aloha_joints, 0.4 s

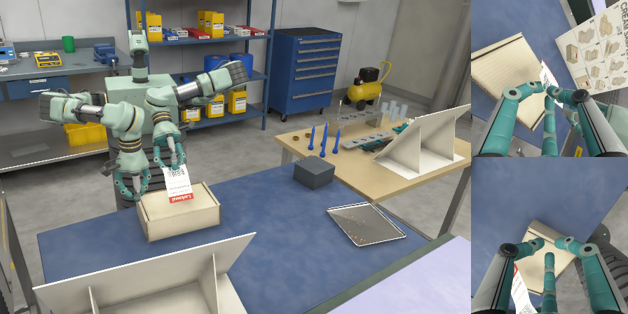R joints 111 17 -101 66 -108 113 7, 598 -109 148, 4 0 -100, -100 -6 -3, 20, tips 0 -18 147, 16 9 146, -15 9 146. L joints 121 14 -103 115 -144 102 75, 546 19 191, 74 5 -67, 67 5 74, 8, tips 0 3 144, 14 -8 147, -14 -8 146. Torso joints 251. Base. Camera 1527 -178 764, -82 33 -47, 36 93 4
[2.109, 0.253, -1.804, 2.009, -2.513, 1.776, 1.313, 0.05, 0.000, 0.003, 0.144, 0.014, -0.008, 0.147, -0.014, -0.008, 0.146, 1.938, 0.294, -1.770, 1.151, -1.889, 1.965, 0.126, 0.14, 0.000, -0.018, 0.147, 0.016, 0.009, 0.146, -0.015, 0.009, 0.146, 0.251, 0.000, 0.000, 0.000]

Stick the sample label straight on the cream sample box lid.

[2.109, 0.253, -1.804, 2.008, -2.513, 1.776, 1.314, 0.00, 0.000, -0.003, 0.141, 0.010, -0.004, 0.145, -0.012, -0.003, 0.144, 1.938, 0.294, -1.770, 1.151, -1.889, 1.965, 0.125, 0.14, 0.000, -0.018, 0.147, 0.015, 0.009, 0.147, -0.015, 0.009, 0.146, 0.251, 0.000, 0.000, 0.000]
